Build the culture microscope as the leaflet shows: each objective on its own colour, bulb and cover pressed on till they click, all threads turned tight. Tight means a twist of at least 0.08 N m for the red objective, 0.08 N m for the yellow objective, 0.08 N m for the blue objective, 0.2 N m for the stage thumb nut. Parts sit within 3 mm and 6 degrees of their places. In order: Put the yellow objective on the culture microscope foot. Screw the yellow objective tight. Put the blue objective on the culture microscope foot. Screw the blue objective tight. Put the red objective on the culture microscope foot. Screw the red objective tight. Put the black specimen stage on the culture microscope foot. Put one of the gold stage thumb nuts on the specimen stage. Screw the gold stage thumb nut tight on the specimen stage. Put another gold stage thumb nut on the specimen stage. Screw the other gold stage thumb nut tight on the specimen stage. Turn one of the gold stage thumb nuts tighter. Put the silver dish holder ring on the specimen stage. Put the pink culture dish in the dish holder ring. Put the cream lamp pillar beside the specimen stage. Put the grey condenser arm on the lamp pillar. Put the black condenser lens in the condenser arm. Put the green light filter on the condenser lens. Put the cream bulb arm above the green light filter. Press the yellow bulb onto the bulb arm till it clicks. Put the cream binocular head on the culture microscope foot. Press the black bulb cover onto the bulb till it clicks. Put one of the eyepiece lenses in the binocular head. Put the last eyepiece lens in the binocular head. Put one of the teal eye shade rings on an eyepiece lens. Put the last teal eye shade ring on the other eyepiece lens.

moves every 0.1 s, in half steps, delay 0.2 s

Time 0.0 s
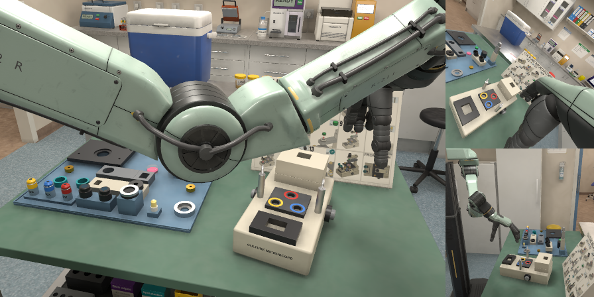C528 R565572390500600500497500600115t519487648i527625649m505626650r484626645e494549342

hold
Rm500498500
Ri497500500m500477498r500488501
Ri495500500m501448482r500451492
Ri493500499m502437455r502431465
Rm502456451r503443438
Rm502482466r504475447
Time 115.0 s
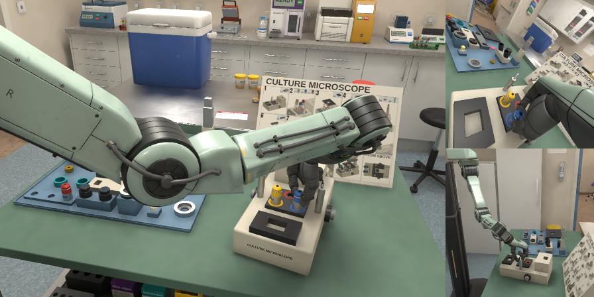C528 R546617412500600502470498596008t519538649i521577650m508553588r487548578e480565351

Rm500500496r500500497
Rm500500496r500500497
Ri502490497m500500496r500501497
hold
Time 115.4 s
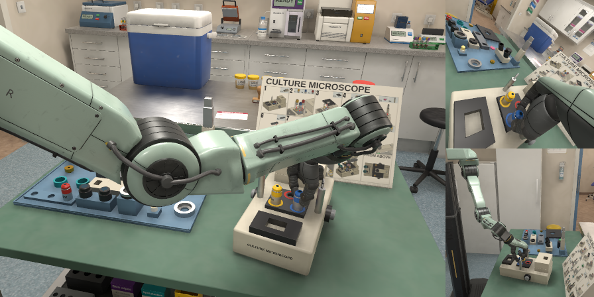C528 R546617412500600502470498596007t519538648i521576650m508553583r487548573e480565351

Rm500500496r500501497
hold
hold
Rm500501498r500502498
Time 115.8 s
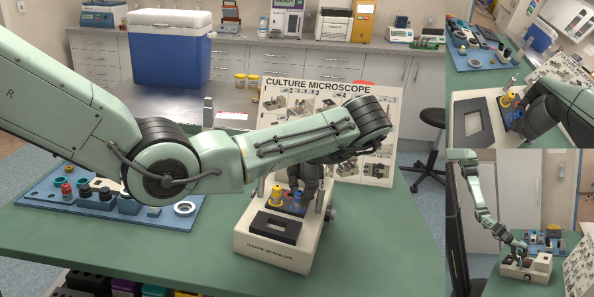C528 R546618412500600502471498596007t519539648i521576650m508553578r487549570e480565351

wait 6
Rt501507498i501493498m500500501r500500501
Rt500496500i500504500m500500503r500499502
Rt498495500i501505500r500499503
Rt493497500i507502500m500500503r500499503
Rt487503500i512497500m500500503
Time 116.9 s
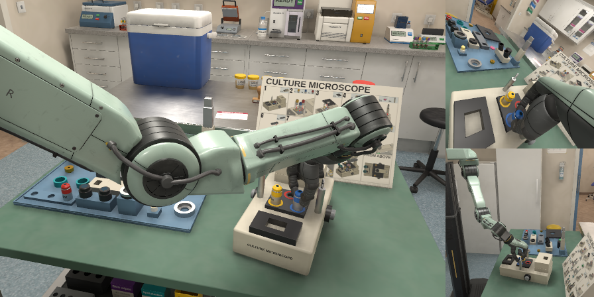C528 R546618412500600502471498596009t519538648i521577650m508554577r487551568e480565351

Rt485508500i514493500r500500502
Rt490509500i510492500m500500502r500500502
Rt498509500i502492499
Rt507511499i496489498m500500501r500500501
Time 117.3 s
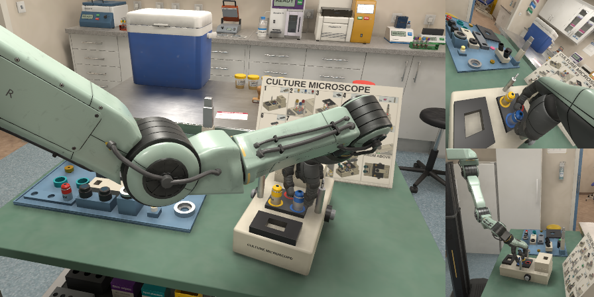C528 R546617412500600502470498596008t506538649i534577650m508554581r487550571e480565351

Rt510512499i493488497m500500501r500500501
Rt511507500i495492498
Rt511506499i495493497m500500501
Rt512506499i495493497
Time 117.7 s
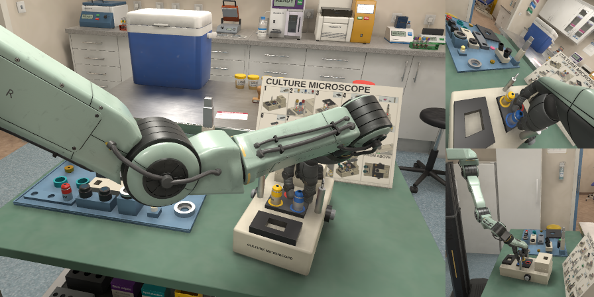C528 R546617412500600502470498596000t505546649i535569650m508554582r487550573e480565351

Rt512507498i494493497r500500501
Rt513508497i494492496
Rt513509496i494491496m500500501
Rt513511496i494490496
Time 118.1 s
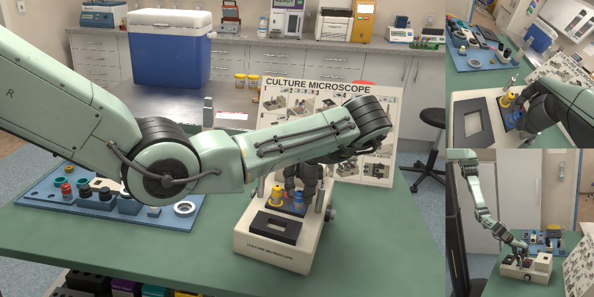C528 R546617412500600502470498595001t508543649i531572650m508554583r487550574e480565351

Rt512512496i495489496
hold
Rt503500500i498502500
Rt502497499i499504500
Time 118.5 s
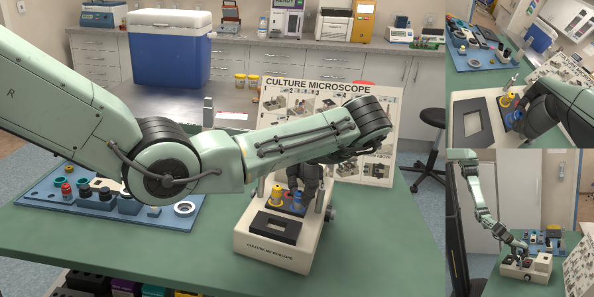C528 R546618412500600502470498595007t517538649i523575650m508554584r487550574e480565351

Rt501496500i499505500
Rt496497500i503503500
Rt489501500i510499500
Rt484506500i515494500
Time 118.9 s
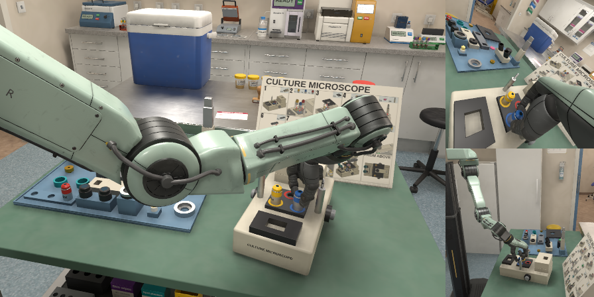C528 R546617412500600502470498596012t520536648i520579650m508554584r487550574e480565351

Rt486509500i514492500
Rt494509499i506492499
Rt503510499i498490498
Rt510512499i494488497
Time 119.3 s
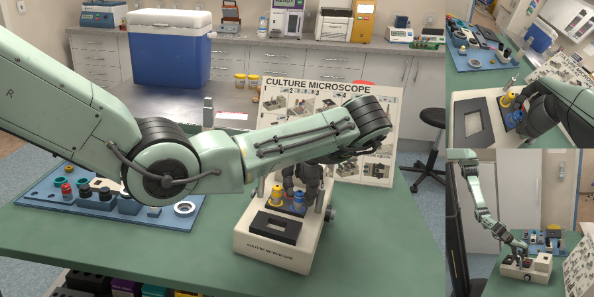C528 R546617412500600502470498596006t504539649i536575650m508554584r487550574e480565351

Rt511507500i494491498
Ri495493498
Rt511506499i495493497
Rt511507498i495493497
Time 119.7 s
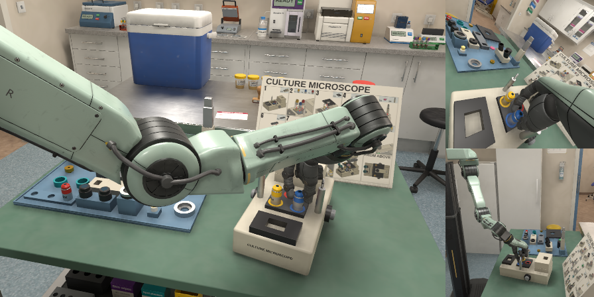C528 R546617412500600502470498596000t505546649i535569650m508554584r487550574e480565351

R500502500t512508497i494492496
Rt513509497i494492496
Rt513509496i494491496
Rt512511496i495490496
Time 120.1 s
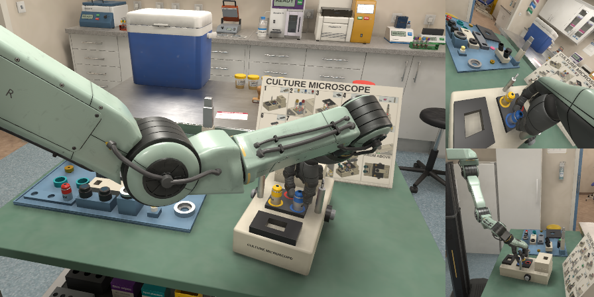C528 R546617412500600502470498595001t510543649i530572650m508554584r487550575e480565351

Rt510512496i496489497
Rt504500500i497501500
Rt503498500i498503500
Rt503496500i499505500
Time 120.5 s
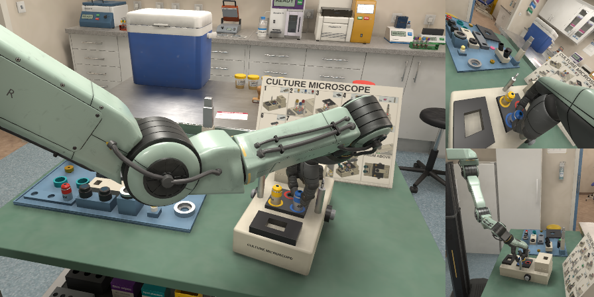C528 R546618412500600502470498595007t518539649i522575650m508554584r487550575e480565351

Rt499497500i501503500
Rt492499500i508501500
Rt485504500i513496500
Rt484508500i515492500
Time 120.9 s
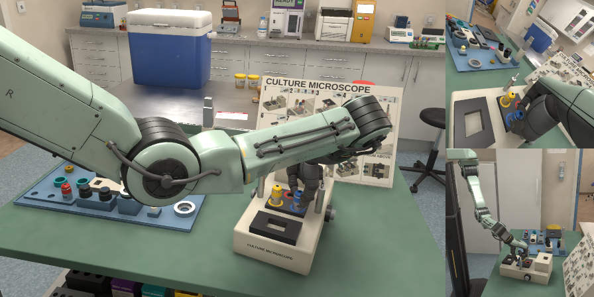C528 R546618412500600502470498596013t520535649i521580650m508554584r487550575e480565351

Rt490509500i509492500
Rt500510499i501491499
Rt508512498i495489497
Rt511512498i494488496
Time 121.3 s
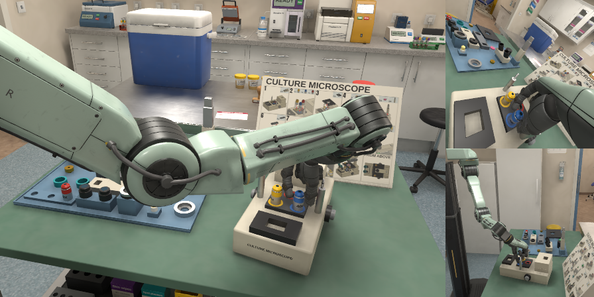C528 R546618412500600502470498596004t502541649i537573650m508554584r487550575e480565351

Rt511506500i495492498
Rt511506500i495493498
Rt511506499i494493497
Rt513506498i494493496
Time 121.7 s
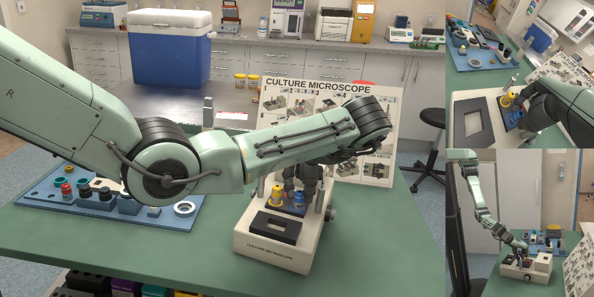C528 R546618412500600502470498596000t505546649i535569650m508554584r487550575e480565351

R500500500500502500500t514507497i493493496
Rt516508497i494492496
Rt516509497i494491497
Rt516511497
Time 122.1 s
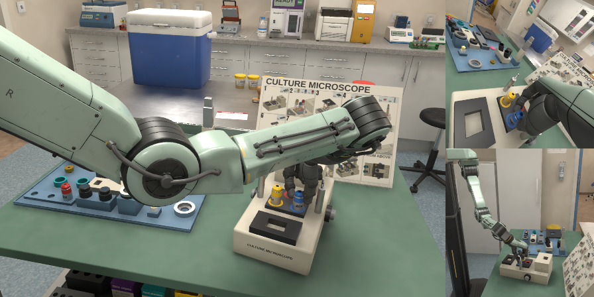C528 R545618412500600502471498596001t507543648i529572650m508554584r487550575e480565351

Ri498489497
Rt509497501i498503500
R494498497t508494501i498506500
Rt506494501
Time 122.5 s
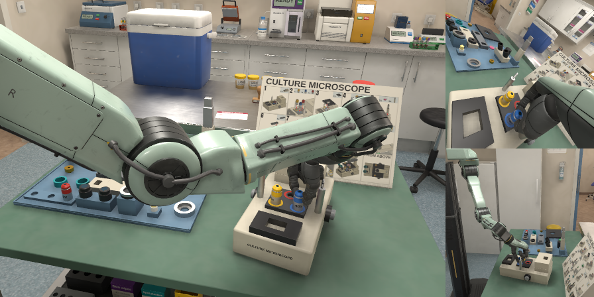C528 R546618412500600503471498596004t513541648i522575650m508554584r487550575e480565351

Rt496497500i504502500
Rt488502500i512498500
Rt483507500i515494500
Rt486509500i512492500
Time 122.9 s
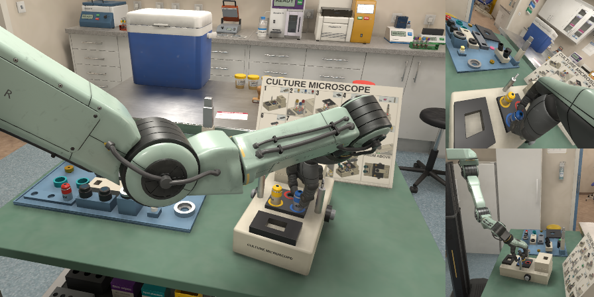C528 R545617412500600502471498596013t519534649i522580650m508554584r487550575e480565351

Rt496509499i505491499
Rt505511499i497490498
Rt511512499i494488497
Rt511507500i494492498
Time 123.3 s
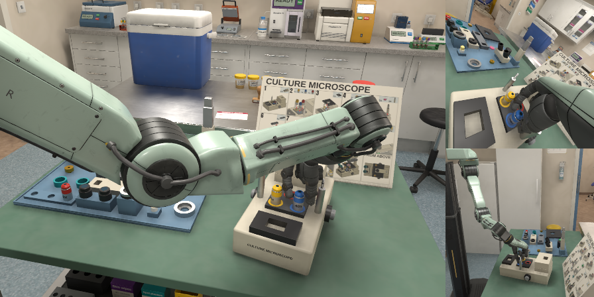C528 R546618412500600502471498596001t502543649i538572650m508554584r487550575e480565351

Rt511506499
Rt511506499i495494497
Rt512506498i495494497
Rt514506498i494494497
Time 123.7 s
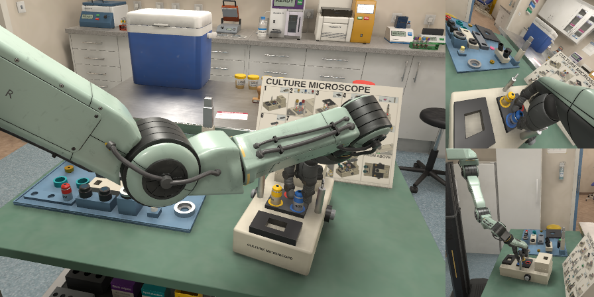C528 R545617412500600502471498596000t506546649i534569650m508554584r487550575e480565351

Rt516507498i494494497
Rt516508497i494492496
Rt516509497i494491496
Rt515509498
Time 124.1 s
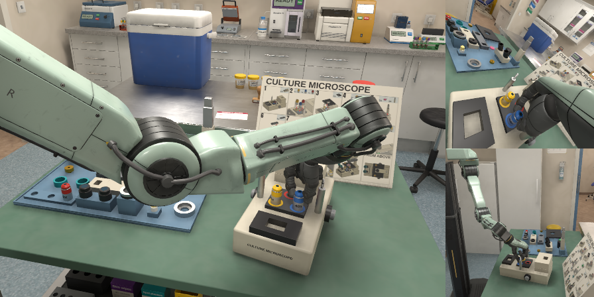C528 R546618412500600502471498596000t507544648i528573650m508554584r487550575e480565351

Rt512508498i499490497
Rt510502500i500497499
Rt510493501i499505500
Rt510491502i499507501
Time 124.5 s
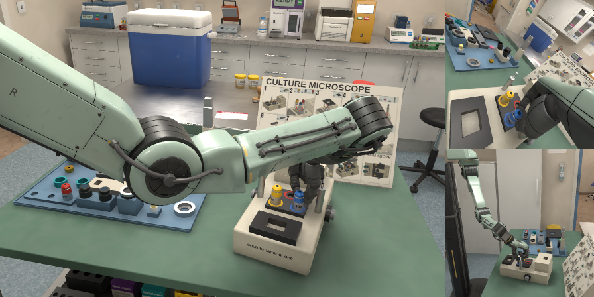C528 R547618413500600503471498596002t511543647i521574649m508554584r487550575e480564351

hold
Rt501497500
Rt499499500i501501500
hold
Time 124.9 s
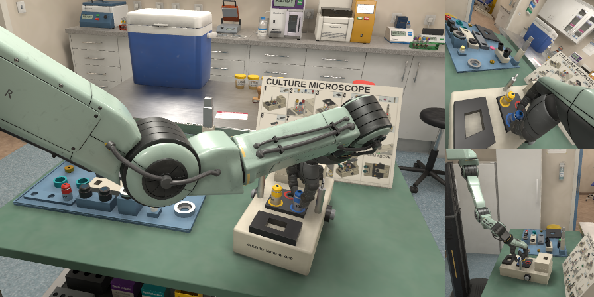C528 R546617412500600502471498596013t520535649i520580650m508554584r487550575e480565351

Rt501500500i499500500
Rt500499500i499499500m500499504r500499503
Rm500498505r500498505
R500498500m500499504
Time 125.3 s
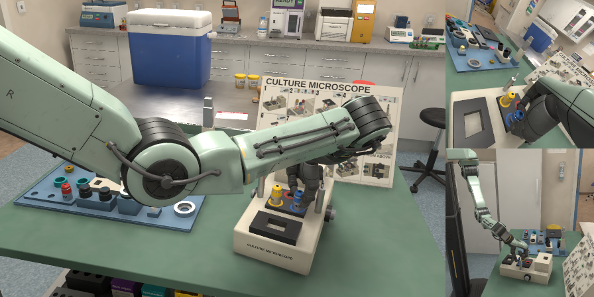C528 R546618412500600502471498596015t520533649i521581650m508554584r487550575e480565351

R500484500m500500502
R498464501t500499500i500501500
R484444499t499495500i499504500
R463436499t499493500i499506500
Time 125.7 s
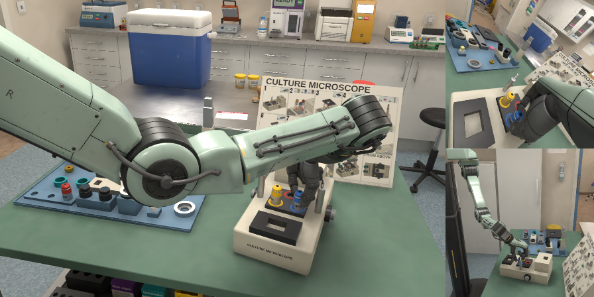C528 R546616412500600502471498596014t520533649i520580650m508552589r487548579e480565351

R438454499
R417478501498502501500t500497500
R403498501
R394508501499502503500
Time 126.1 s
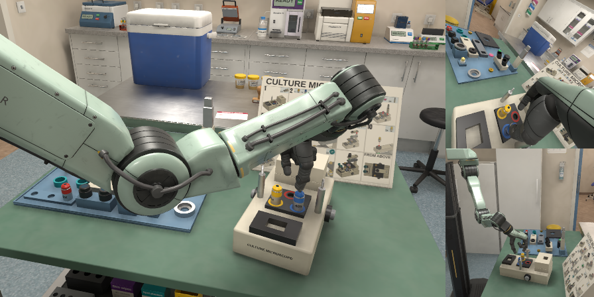C528 R538604412501600503471498596023t519526649i520586650m508552589r487548579e475570351

R392514501499502503500
R391516503499502503500
R392516505499502503500
R391516508498502501500
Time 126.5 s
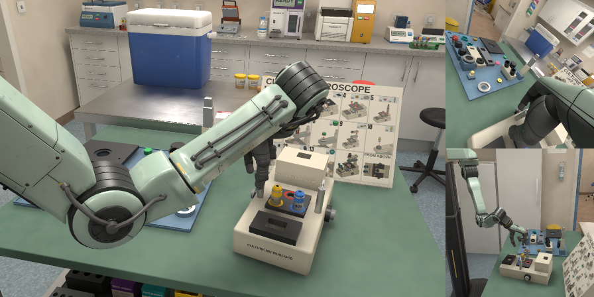C528 R516605412501600502473498596025t519526649i519586650m508552589r487548579e459583348

R392516510498502501500
R393516511499502503500
R394516513501502502500
R394514518501502502500
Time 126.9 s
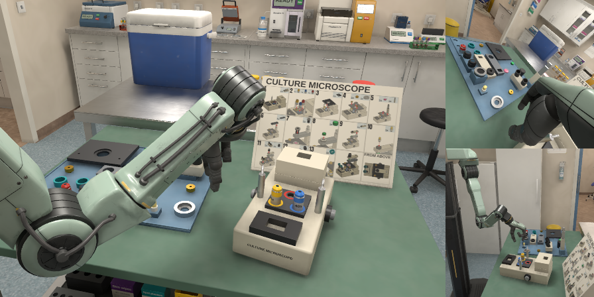C528 R490609414501600501475499597025t519526649i519586650m508552589r487548579e437593343

R394514518499502503500
R395516519499502503500
R396516521500504500500
R397516523
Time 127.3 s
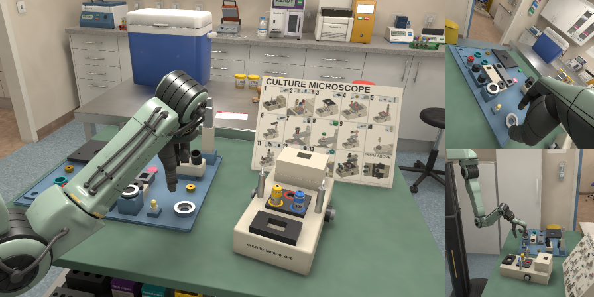C528 R469612417501600501477499597025t519526649i519586650m508552589r487548579e426597338

R397516523501502502500
R398514525
R400514528501502502500
R399516531501504502500
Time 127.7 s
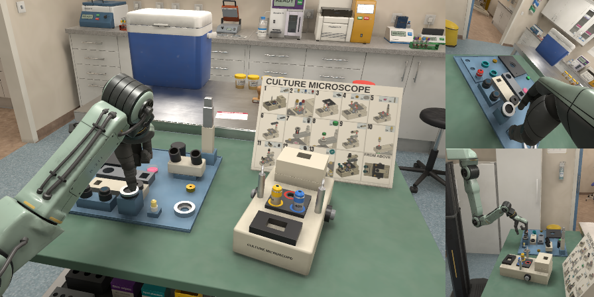C528 R446615422501600500479500598025t519526649i519586650m508552589r487548579e414599331

R399516531
R398516534501502502500
R402514533501502502500
R411514533501502502500
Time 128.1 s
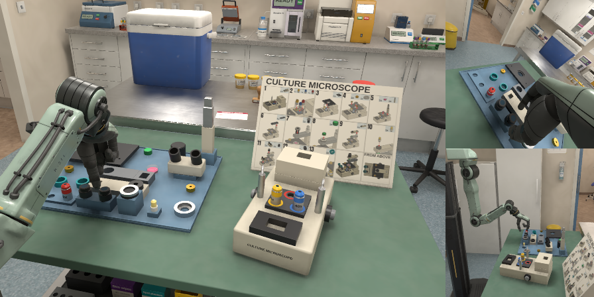C528 R424618428501600500481500598025t519526649i519586650m508552589r487548579e410599327

R428512527501502502500
R449508520
R471504513
hold
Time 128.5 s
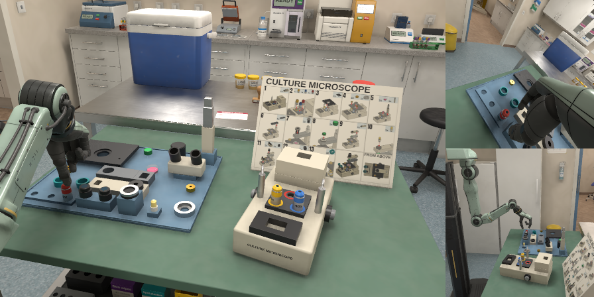C528 R405622435500600499483501599025t519526649i519586650m508552589r487548579e409599328

R498500501
hold
hold
hold
